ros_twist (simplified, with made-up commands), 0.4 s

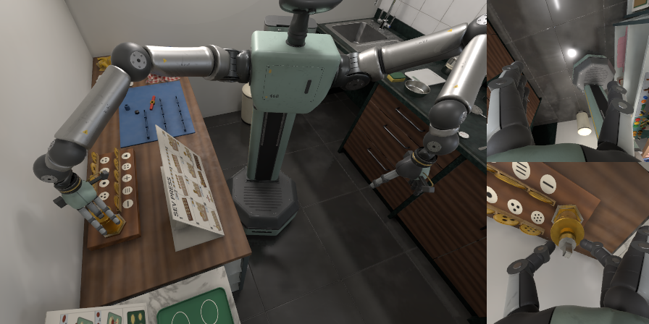R 540 -654 966, 0 1 -100, 63 78 1, 39, tips 0 -30 145, 23 101 131, 0 27 147, -23 101 131. L 435 372 1015, 0 0 -100, 0 -100 0, 126, tips 0 76 145, 23 -74 147, 0 -74 147, -23 -74 147. Base. Camera 890 -183 1706, -61 2 -79, -2 100 4

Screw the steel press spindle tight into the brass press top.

right_twist: {linear: {x: 0.000, y: 0.001, z: -0.001}, angular: {x: 0.00, y: -0.01, z: 1.96}}
right_gripper: {position: 0.039}
right_thumb: {thumb_x: 0.000, thumb_y: 0.000, thumb_z: 0.000}
right_index: {index_x: 0.000, index_y: 0.004, index_z: -0.002}
right_middle: {middle_x: 0.000, middle_y: 0.000, middle_z: 0.000}
right_ring: {ring_x: 0.000, ring_y: 0.005, ring_z: -0.006}
left_twist: {linear: {x: 0.000, y: 0.000, z: 0.000}, angular: {x: 0.00, y: 0.00, z: 0.00}}
left_gripper: {position: 0.126}
left_thumb: {thumb_x: 0.000, thumb_y: 0.000, thumb_z: 0.000}
left_index: {index_x: 0.000, index_y: 0.000, index_z: 0.000}
left_middle: {middle_x: 0.000, middle_y: 0.000, middle_z: 0.000}
left_ring: {ring_x: 0.000, ring_y: 0.000, ring_z: 0.000}
cmd_vel: {linear: {x: 0.000, y: 0.000}, angular: {z: 0.000}}
